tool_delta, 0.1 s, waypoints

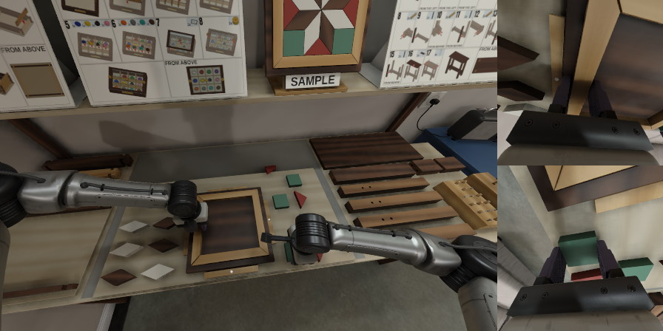R 148 578 121, 0 100 0, -6 0 100, 53. L -176 574 200, 0 100 -7, 99 1 13, 33. Base. Head 5 51. Camera 617, 0 78 63, 100 0 0

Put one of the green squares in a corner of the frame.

R502500484499500500491 L502497486500500500523 B500500500 E497500
